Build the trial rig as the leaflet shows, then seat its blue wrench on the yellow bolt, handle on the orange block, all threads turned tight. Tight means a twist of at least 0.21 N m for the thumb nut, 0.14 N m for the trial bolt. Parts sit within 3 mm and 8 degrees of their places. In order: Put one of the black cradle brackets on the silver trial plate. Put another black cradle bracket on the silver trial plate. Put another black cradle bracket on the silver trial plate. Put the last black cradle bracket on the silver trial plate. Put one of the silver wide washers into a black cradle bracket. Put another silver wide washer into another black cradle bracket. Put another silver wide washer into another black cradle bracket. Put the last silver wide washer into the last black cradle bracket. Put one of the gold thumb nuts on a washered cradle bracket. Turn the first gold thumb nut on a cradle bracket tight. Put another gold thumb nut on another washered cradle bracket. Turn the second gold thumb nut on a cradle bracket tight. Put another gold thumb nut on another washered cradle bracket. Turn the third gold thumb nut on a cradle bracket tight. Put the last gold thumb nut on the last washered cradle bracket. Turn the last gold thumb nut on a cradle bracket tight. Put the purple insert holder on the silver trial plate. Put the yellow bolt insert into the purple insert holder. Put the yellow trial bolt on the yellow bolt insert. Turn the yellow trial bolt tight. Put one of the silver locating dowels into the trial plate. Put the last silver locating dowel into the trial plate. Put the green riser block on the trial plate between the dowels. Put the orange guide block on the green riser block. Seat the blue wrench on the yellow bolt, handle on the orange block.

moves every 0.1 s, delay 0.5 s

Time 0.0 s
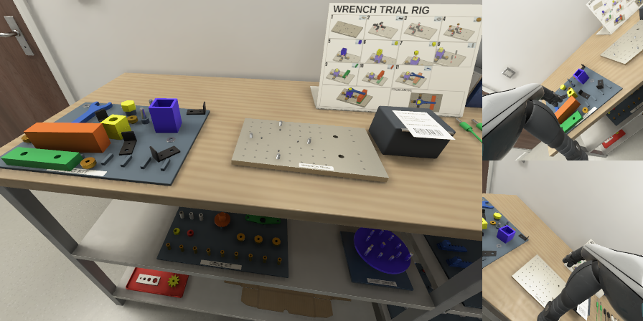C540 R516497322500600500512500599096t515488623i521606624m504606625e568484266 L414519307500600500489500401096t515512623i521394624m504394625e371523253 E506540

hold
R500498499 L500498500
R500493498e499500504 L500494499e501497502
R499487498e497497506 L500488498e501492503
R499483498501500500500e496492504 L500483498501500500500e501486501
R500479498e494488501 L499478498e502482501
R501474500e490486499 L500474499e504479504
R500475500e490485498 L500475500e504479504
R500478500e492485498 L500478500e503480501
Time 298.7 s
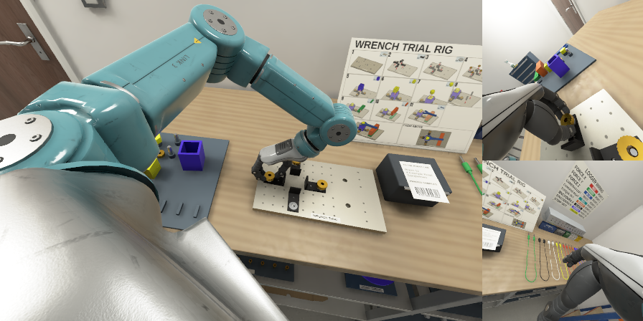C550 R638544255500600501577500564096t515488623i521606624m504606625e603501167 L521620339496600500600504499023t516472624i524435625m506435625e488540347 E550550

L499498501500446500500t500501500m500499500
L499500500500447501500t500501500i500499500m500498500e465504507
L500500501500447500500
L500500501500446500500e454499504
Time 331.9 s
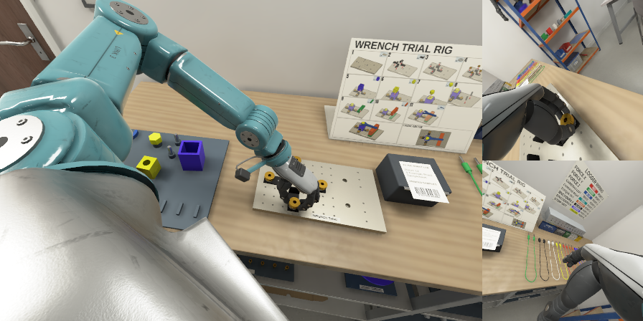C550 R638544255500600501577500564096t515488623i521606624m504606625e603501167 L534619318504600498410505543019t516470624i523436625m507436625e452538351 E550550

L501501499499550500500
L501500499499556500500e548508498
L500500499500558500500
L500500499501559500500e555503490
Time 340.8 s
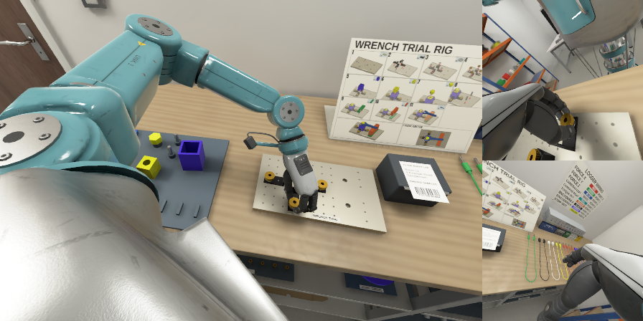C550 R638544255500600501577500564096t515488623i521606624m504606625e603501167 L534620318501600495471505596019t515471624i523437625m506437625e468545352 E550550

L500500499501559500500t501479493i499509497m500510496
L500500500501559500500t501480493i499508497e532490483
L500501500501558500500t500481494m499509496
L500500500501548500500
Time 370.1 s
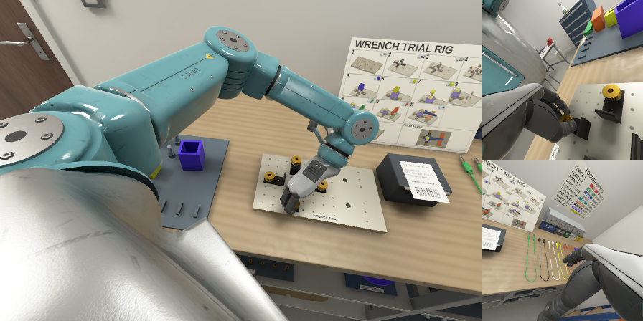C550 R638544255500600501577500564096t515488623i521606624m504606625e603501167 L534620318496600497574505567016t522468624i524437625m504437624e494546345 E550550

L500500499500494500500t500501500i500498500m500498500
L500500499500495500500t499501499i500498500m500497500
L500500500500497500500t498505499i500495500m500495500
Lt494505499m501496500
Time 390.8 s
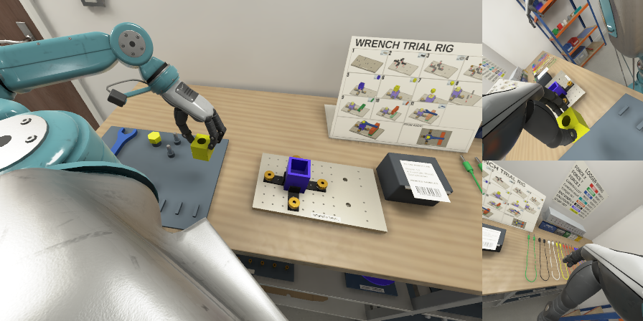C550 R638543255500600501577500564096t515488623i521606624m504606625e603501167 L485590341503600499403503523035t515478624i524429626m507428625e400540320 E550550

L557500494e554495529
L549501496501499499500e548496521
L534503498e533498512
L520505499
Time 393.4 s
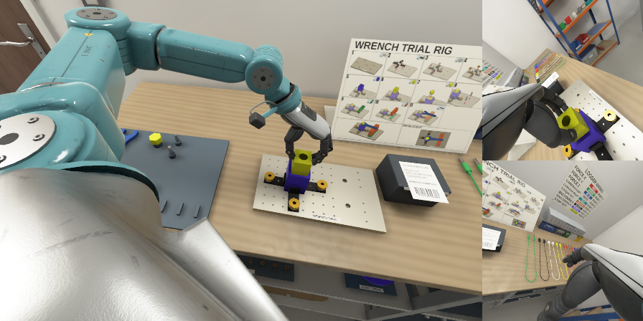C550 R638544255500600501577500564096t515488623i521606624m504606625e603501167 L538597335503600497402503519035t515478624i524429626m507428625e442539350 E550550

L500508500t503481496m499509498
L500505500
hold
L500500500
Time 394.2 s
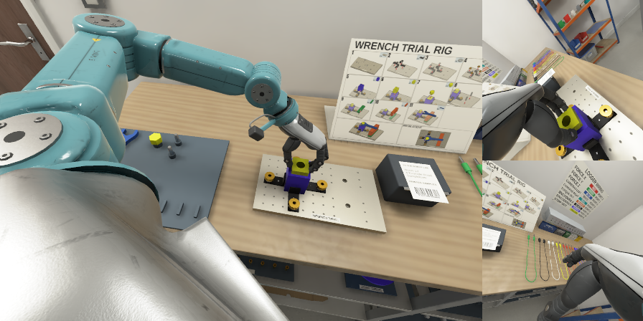C550 R638544255500600501577500564096t515488623i521606624m504606625e603501167 L538604335503600497402503519035t516479624i524429626m506429625e443542350 E550550

Lt500501500i500499500m500499500
Lt500501500i500498500m500498500
Lt501501500i500497500m500497500
Lt500502500i500497500m500497500
Lt500506500i500494500m500494500
Lt499504500
hold
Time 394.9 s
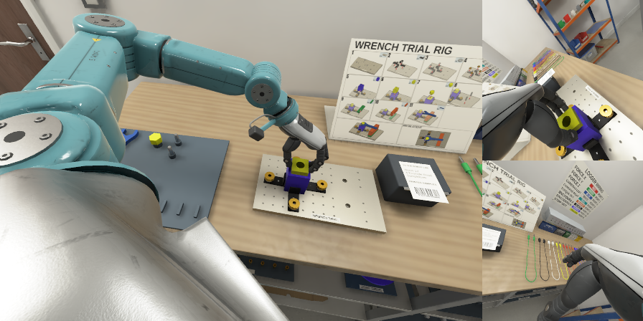C550 R638544255500600501577500564096t515488623i521606624m504606625e603501167 L538604335503600497402503519038t515481625i524428626m506428626e443542350 E550550

hold
hold
L500499500
hold
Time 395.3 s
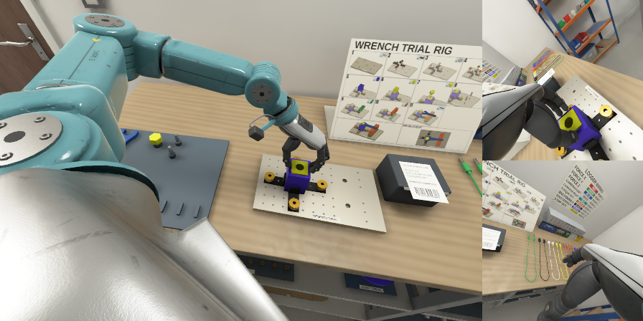C550 R638544255500600501577500564096t515488623i521606624m504606625e603501167 L538604335503600497402503519047t516484625i524423626m506423626e443542350 E550550

L500499500
L500499500
hold
hold
hold
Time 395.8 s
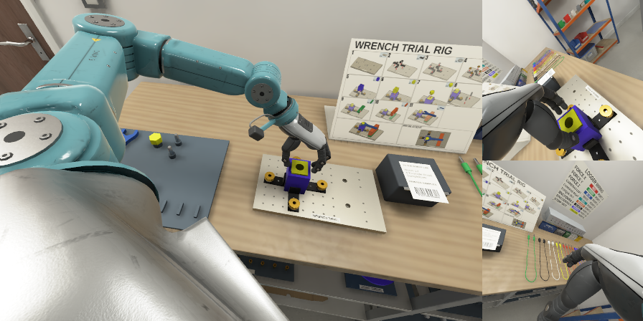C550 R638544255500600501577500564096t515488623i521606624m504606625e603501167 L538604335503600497402503519050t515485625i524421626m506421626e443542350 E550550

L496489501
L490480504500499500500
L472484511500496500500
L453494518500494500500
L441499522500492500500
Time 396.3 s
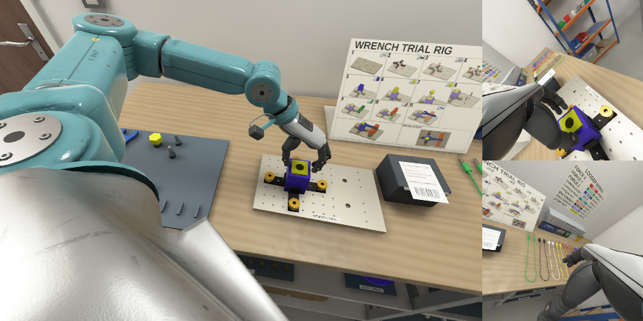C550 R638544255500600501577500564096t515488623i521606624m504606625e603501167 L538604335503600497402503519050t515485625i524421626m506421626e443542350 E550550

L437500524500490500500
L437500524500487500500e445500460
L437500523500484500500e450503455
L437500523500480500500e455503451
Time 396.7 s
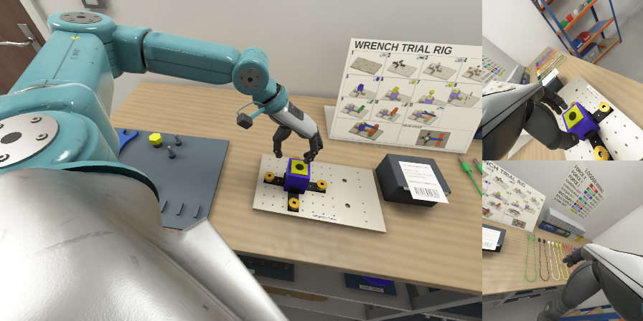C550 R638544255500600501577500564096t515488623i521606624m504606625e603501167 L526598340503600498401504514050t515485625i524421626m506420626e430540345 E550550

L437500524500476500500e462501450
L437501524500471501500e469499451
L438501524500468501500e476496454
L442500522501466501500e481495457
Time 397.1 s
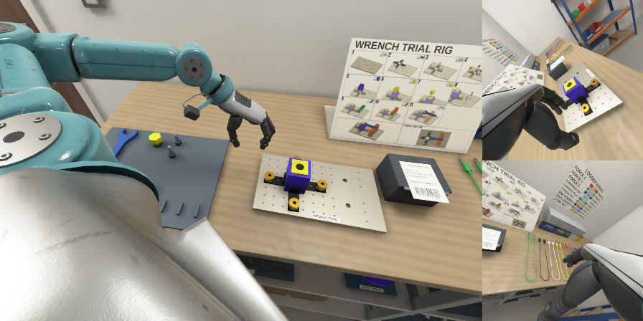C550 R638543255500600501577500564096t515488623i521606624m504606625e603501167 L499597350505600499400505495050t515485625i524421626m506420626e406539328 E550550

L445499521501466501500e486495463
L449499519501465501500e490498469
L451500519501465501500e493500475
L454501518501465500500e497503483
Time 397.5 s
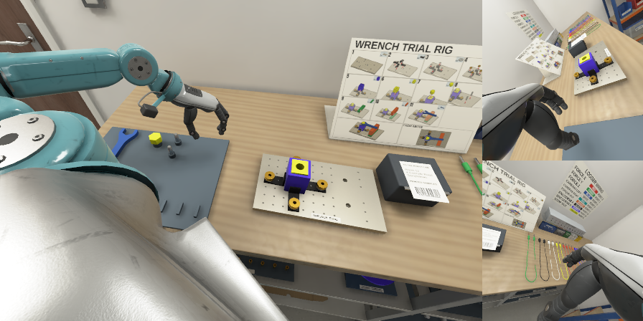C550 R638544255500600501577500564096t515488623i521606624m504606625e603501167 L473598360505600500410505456050t515485625i524421626m506420626e393539307 E550550

L456504517500466500500e498508488
L464517514500472501500e499512495
L473530511501479501500e501518500
L486532506501488501500
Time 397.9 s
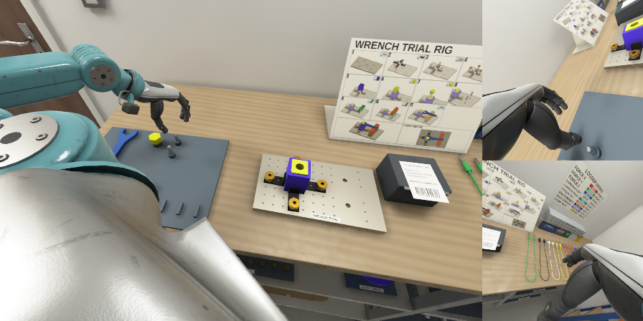C550 R638544255500600501577500564096t515488623i521606624m504606625e603501167 L450597369503600504444505418050t515485625i524421626m506420626e388538293 E550550

L496525502
L501513500
hold
hold
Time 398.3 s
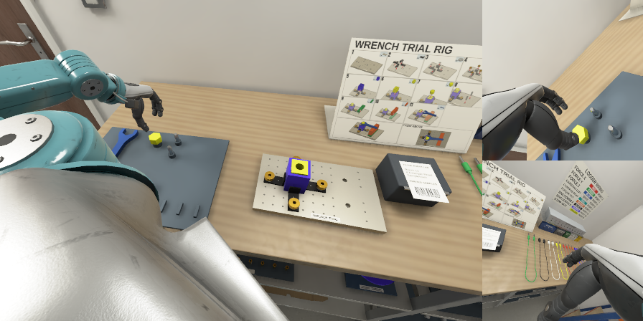C550 R638544255500600501577500564096t515488623i521606624m504606625e603501167 L435605375502600505482505402050t515485625i524421626m506420626e388543290 E550550

hold
L500508500t500498500i500502500m500502500
L500517500500501500500
L500520500
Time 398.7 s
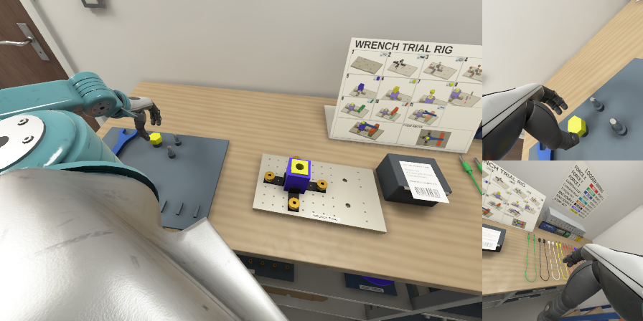C550 R638544255500600501577500564096t515488623i521606624m504606625e603501167 L434611375501600505486505401050t515485625i524421626m506420626e388546291 E550550

L500516500
L500509500
L500503500
hold
L500500500
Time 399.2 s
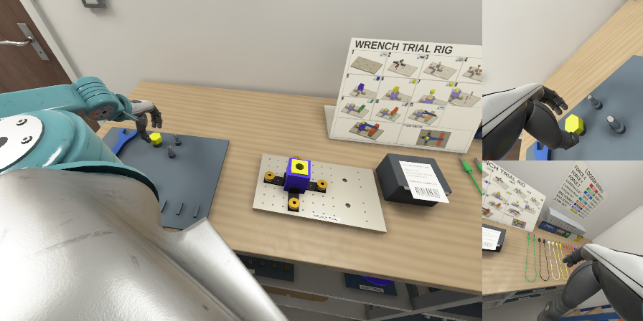C550 R638544255500600501577500564096t515488623i521606624m504606625e603501167 L434616375501600505485505401047t515484625i524422626m506422626e388548292 E550550

hold
hold
Lt500495500i500506500m500506500
Lt500489500i500511500m500511500
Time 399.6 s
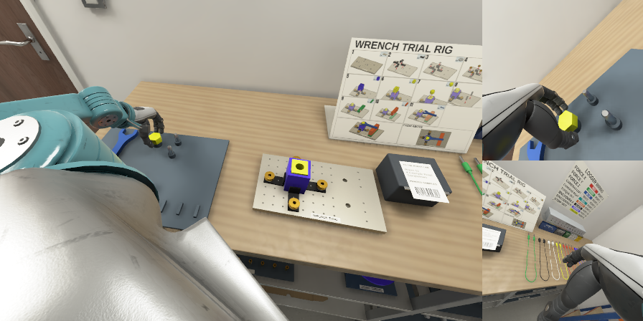C550 R638544255500600501577500564096t515488623i521606624m504606625e603501167 L434619375501600505485505401046t515484625i524423626m506422626e389549292 E550550

Lt500494499i499504499m500503499
Lt500499500i500502500m500501500
Lt500496499i499504499m500503499
Lt501486497i499510498m500509498
Lt502476493i498514497m500513496
Lt502474492i499513497m500512496
hold
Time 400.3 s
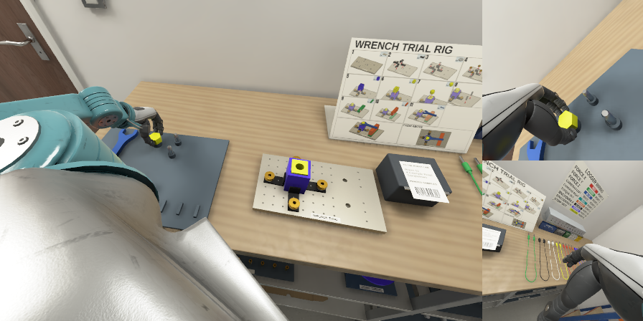C550 R638544255500600501577500564096t515488623i521606624m504606625e603501167 L434619375501600505485505401034t515477624i524429625m506428625e389549292 E550550

Li499513496
hold
Lt503477493i498512497
Lt503478493i498511497m499510496
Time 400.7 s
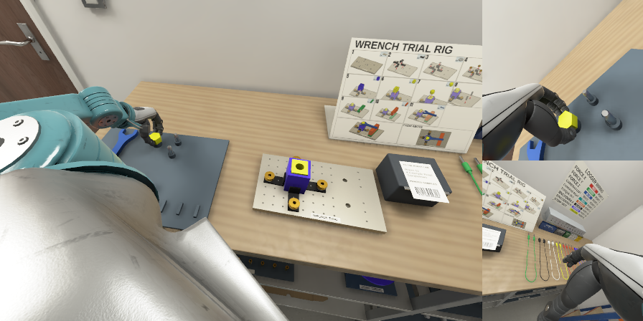C550 R638544255500600501577500564096t515488623i521606624m504606625e603501167 L434619375501600505485505401028t515475624i524432625m506432625e389549292 E550550

L500496500t503479494i498510497m499509497
L500487500t502480494
L500476500t502481495e498490496
L500465500e498488495
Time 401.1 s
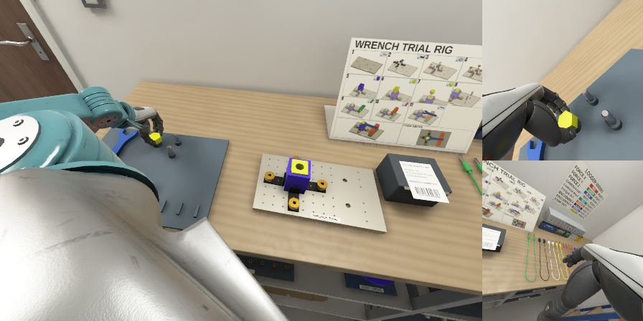C550 R638544255500600501577500564096t515488623i521606624m504606625e603501167 L434619375501600505485505401028t515475624i524433625m507432625e389549292 E550550

L507457501t502480494e499488499
L520453504
L537462507
L553480510t502478494i499511497m500510497
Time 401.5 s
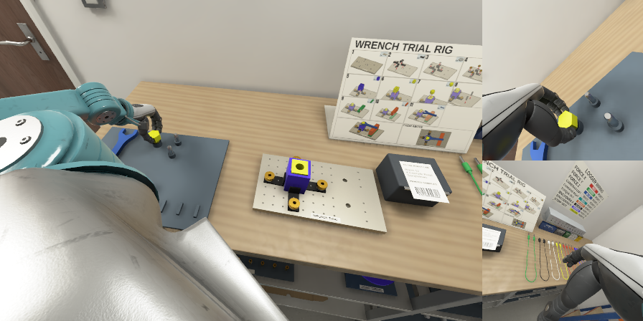C550 R638544255500600501577500564096t515488623i521606624m504606625e603501167 L434613375501600505485505401028t515475624i523432625m506432625e388546291 E550550

L563494511500501500500i499512497
L567499510
L568500505500501500500i499511497
L568500499t502479494
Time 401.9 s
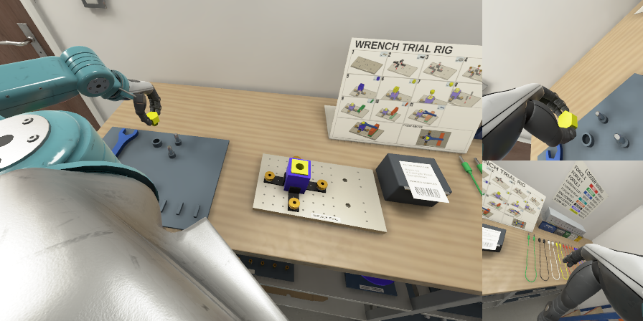C550 R638543255500600501577500564096t515488623i521606624m504606625e603501168 L442596377501600505485505401028t515475624i523432625m506432625e389542296 E550550

L567500493500501500500
L566500486
L563500478500501499500t502480495i498510498m500509497
L560500470500502499500
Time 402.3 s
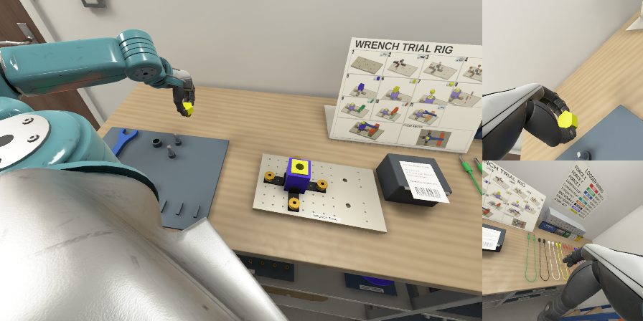C550 R638544255500600501577500564096t515488623i521606624m504606625e603501167 L469594380501600505483505401028t515475624i524432625m506432625e400541320 E550550

L556500464e555493530
L553500458500501500500t502481495i499510497m499509497e561494525
L549499454e563495520
L545501449499501500500t501483495i499509497m499508497e565498514
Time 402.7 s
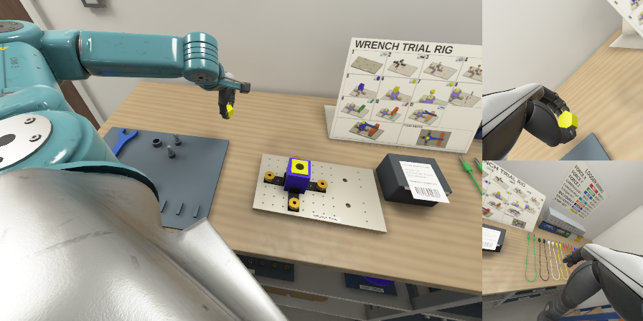C550 R638544255500600501577500564096t515488623i521606624m504606625e603501167 L497594374501600505482505402028t515475624i524432625m506432625e419539339 E550550

L541500451500501500500i499509498e565499508
L537500454500501500500t502482495e562500502
L528503463t502479495i499510498m500509497e550500498
L517506476t502478494i499511497m500510497e530504498
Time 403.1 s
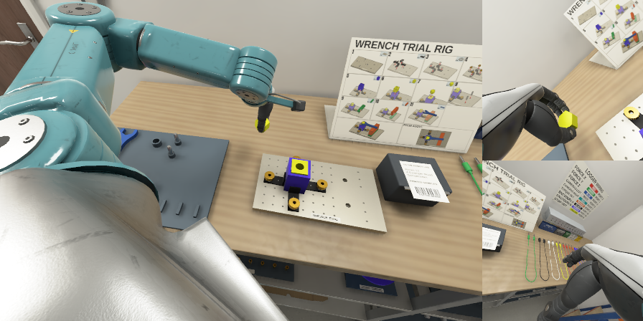C550 R638544255500600501577500564096t515488623i521606624m504606625e603501167 L520594357501600505481505402029t515475624i524432625m506432625e445537350 E550550

L508507489e515505498
Lt502479494
L500501499t502481495m500509497
Li499510498
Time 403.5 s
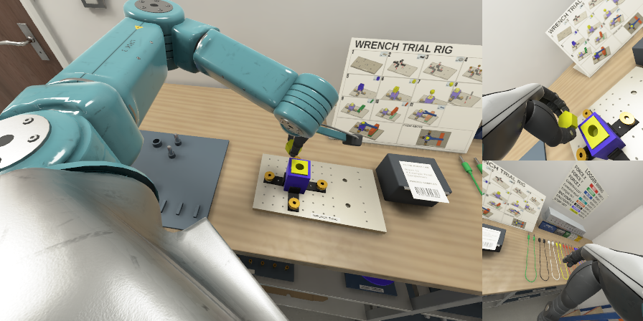C550 R638544255500600501577500564096t515488623i521606624m504606625e603501167 L535594338501600505480505402029t515476624i524432625m506432625e470537352 E550550

L500500500t501482495i499509498m499508497
Lm499508497
Lt501483495
Lt501483496
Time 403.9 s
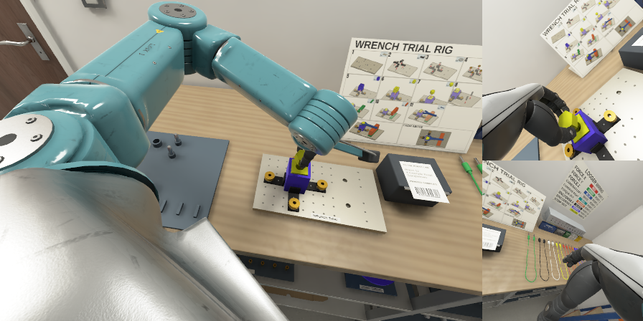C550 R638544255500600501577500564096t515488623i521606624m504606625e603501167 L538596335501600505480505402028t515475624i524432625m506432625e474538351 E550550

hold
hold
Le501494500
Le503486499
Le503482499
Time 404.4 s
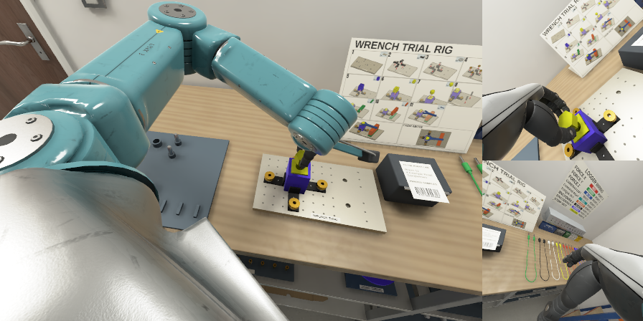C550 R638544255500600501577500564096t515488623i521606624m504606625e603501167 L538596335501600505480505402029t515476624i524432626m506432625e474538351 E550550

Le504481498
hold
hold
hold
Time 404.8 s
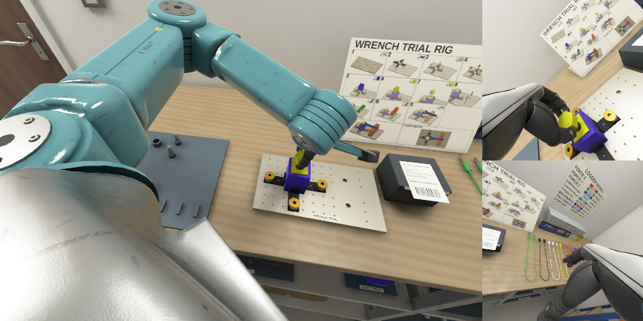C550 R638544255500600501577500564096t515488623i521606624m504606625e603501167 L537596335501600505480505402029t515476624i524432626m506432625e474536351 E550550

hold
L500503501499500500500
L500506501498499500500
L499507501498499500500
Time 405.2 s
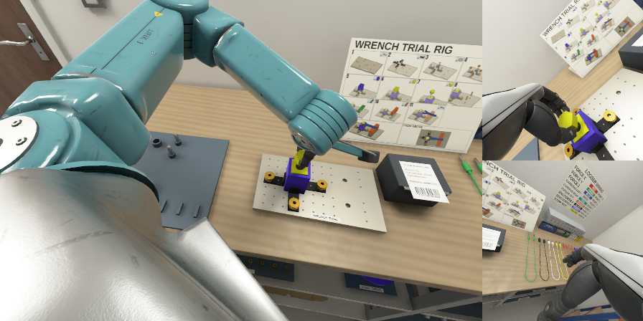C550 R638544255500600501577500564096t515488623i521606624m504606625e603501167 L538596335501600505480505402029t515476624i524432626m506432625e476531350 E550550

L500506501
L500504500
hold
hold
L500502500500511500500
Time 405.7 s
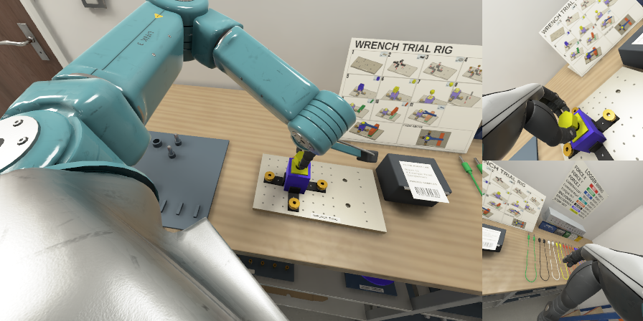C550 R638544255500600501577500564096t515488623i521606624m504606625e603501167 L537598335501600503481503402029t515476624i524432626m506432625e475532351 E550550

L500502500500524500500e476496503
L500502500499538501500
L500502500499547501500t502482495m500507498
L500502500500549500500e450500498
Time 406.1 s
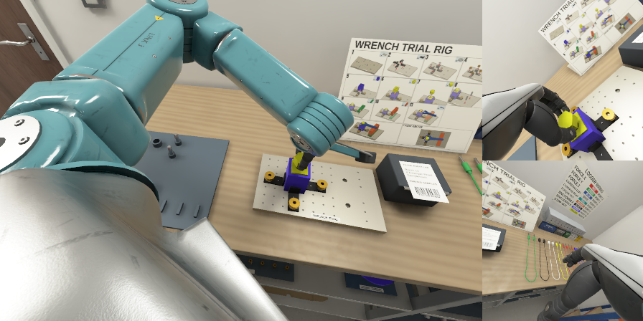C550 R638544255500600501577500564096t515488623i521606624m504606625e603501167 L537599336501600503481503402029t515476624i524432625m506432625e475533351 E550550

L500502500500546499500
L500502500500542500500
L500502500499538500500
L500502500499533500500t502481495
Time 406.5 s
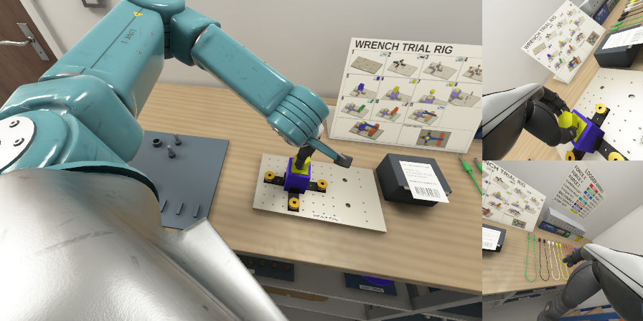C550 R638544255500600501577500564096t515488623i521606624m504606625e603501167 L538599335501600501436502423029t515476624i524432625m506432625e460532352 E550550

L500502500500529500500
L500502499500527500500
L500502499499525500500e502503500
L500502500499524500500
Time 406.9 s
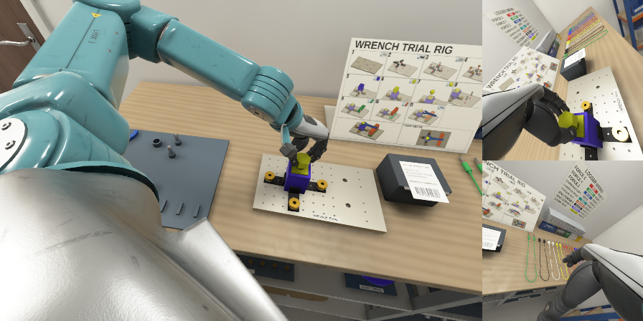C550 R638544255500600501577500564096t515488623i521606624m504606625e603501167 L538599335502600501403502474029t516476624i524432625m506432625e446531350 E550550

L499502500500524500500
L500502499500526500500
L500502499500529500500
L500502499500534500500
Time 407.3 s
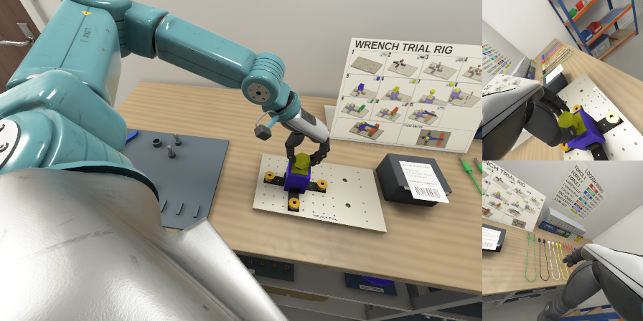C550 R638544255500600501577500564096t515488623i521606624m504606625e603501167 L538599335502600499401502513029t516476624i524432625m506432625e445531350 E550550

L500502499500539501500
L500502499500545501500e538506504
L499502498500551500500
L499502498499554500500e550504499
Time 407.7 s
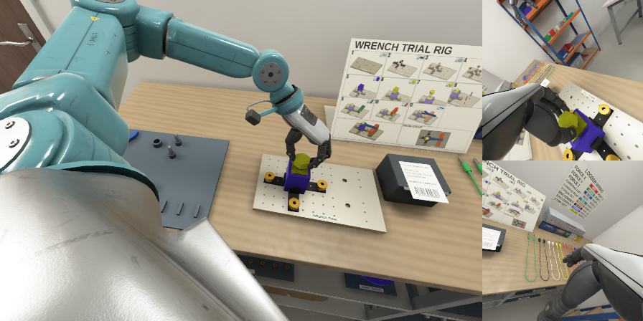C550 R638544255500600501577500564096t515488623i521606624m504606625e603501168 L538599335502600499413503548029t516476624i524432625m506432625e448534351 E550550

L499502499499555501500
L499502499500555501500
L500502498500555500500e549496488
L499502499500556500500
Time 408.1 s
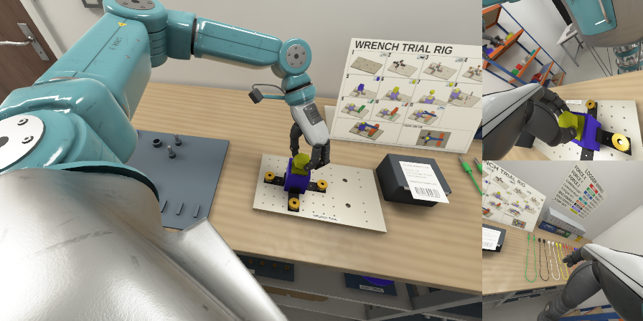C550 R638544255500600501577500564096t515488623i521606624m504606625e603501167 L538599335501600498459502591029t516476624i524432625m506432625e462536352 E550550

L499502499501554501500e539494486
L499502499501544501500t500481495
L500502499500532501500
L500502499500518500500
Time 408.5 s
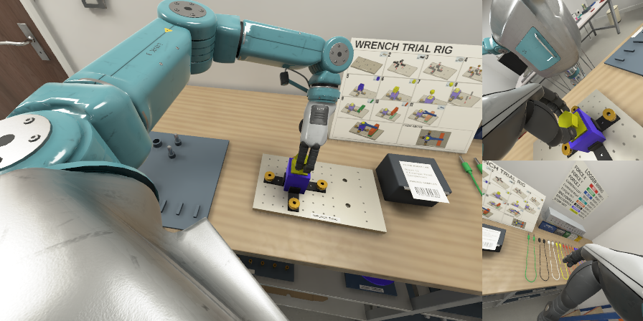C550 R638544255500600501577500564096t515488623i521606624m504606625e603501167 L538600335500600497536503593029t516476624i524432625m506432625e483537349 E550550

hold
hold
hold
L500502500500502500500t500490498i499505499m500504499
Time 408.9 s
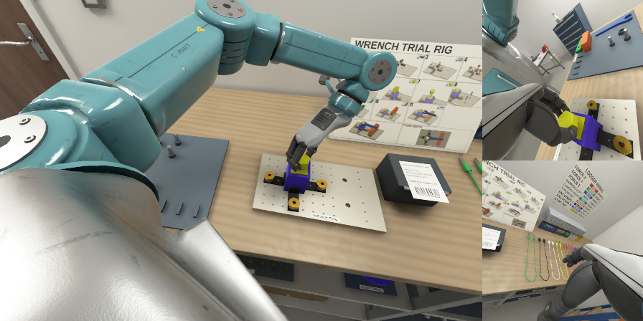C550 R638544255500600501577500564096t515488623i521606624m504606625e603501167 L537599335498600499584503554029t516476624i524432625m506432625e494535345 E550550

L500502500500504500500t500501500i500501500m500501500
L500502499500504500500i500499500m500499500
L500502499500501501500t500501500i500498500m500498500
L501501500499490502500t500501500i500497500m500497500
L501499501498476502500t500502500i500497500m500497500
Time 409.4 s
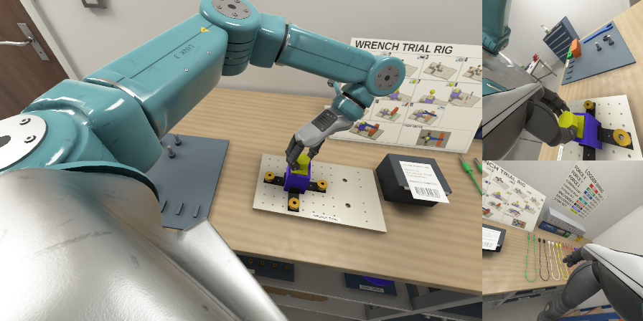C550 R638544255500600501577500564096t515488623i521606624m504606625e603501167 L537599335498600499587502549029t516476624i524432625m506432625e495535344 E550550

L500499502499460501500t499507500i500492500m500493500e482501508
L499500501500448500500t499505500
L499500501500443500500m500495500
L499500500500442500500i500499500e450500514
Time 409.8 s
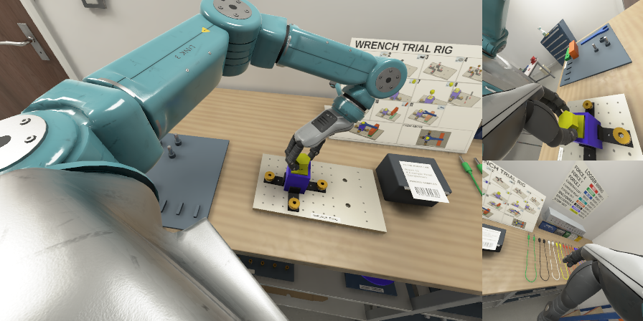C550 R638544255500600501577500564096t515488623i521606624m504606625e603501167 L537600335497600499588503547033t516479624i524430626m506431625e495535344 E550550

L500499500500442500500
L500499500500442499500e442496507
L499500500500443499500
L499500500500445499500e447492498
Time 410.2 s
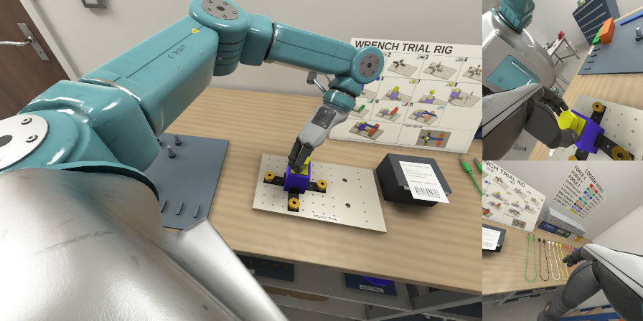C550 R638544255500600501577500564096t515488623i521606624m504606625e603501167 L537600335498600496544504590045t516484624i524423626m506424625e483537349 E550550

L500499500499451499500
L500499499500458499500
L500500499500465499500
L500499499500471499500
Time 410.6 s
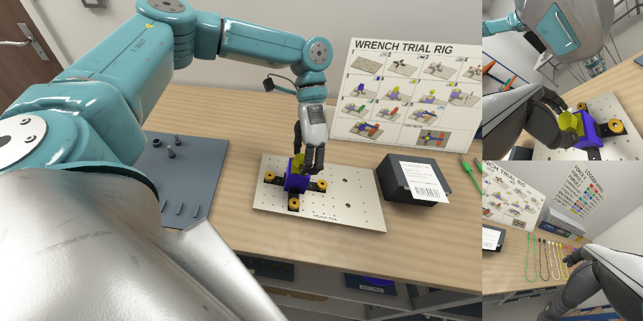C550 R638544255500600501577500564096t515488623i521606624m504606625e603501167 L537600335501600497461503592046t516484624i524423626m506423625e460535352 E550550

L500499499500474499500
L500500499500476500500
L500500500500477500500
L500500500500476500500
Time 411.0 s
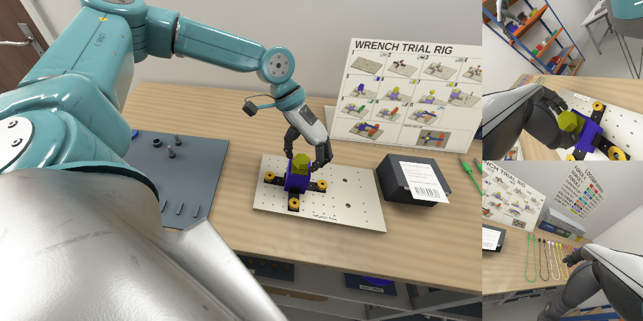C550 R638544255500600501577500564096t515488623i521606624m504606625e603501167 L537600335503600498412504547046t516484624i524423626m506423625e447532350 E550550

L500500500500472500500
L500500500500469500500
L501500500500464499500
L501499500500460499500
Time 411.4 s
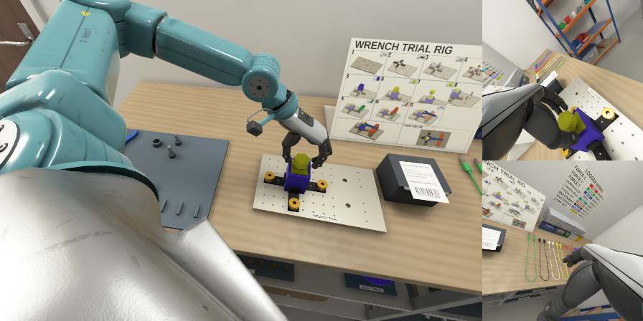C550 R638544255500600501577500564096t515488623i521606624m504606625e603501167 L537600335504600500401504511046t516484624i524423626m506423625e444530350 E550550

L501499500500454499500
L501500500500449500500e555501504
L501501499500446501500e566496500
L501500499501445501500
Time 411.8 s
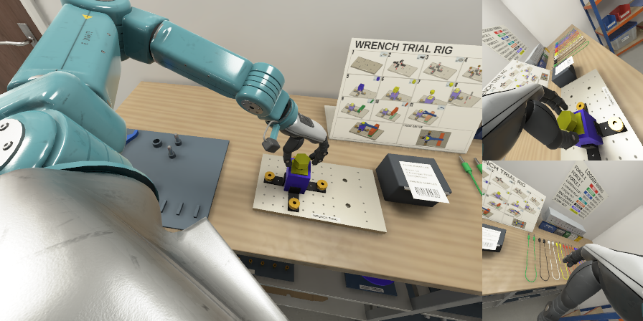C550 R638544255500600501577500564096t515488623i521606624m504606625e603501167 L537600335504600501405504470046t516484624i524423626m506423625e446533350 E550550

L501499500501453501500e553501492
L500500499501466501500e537497492
L499501499500482501500
L500500499500494501500
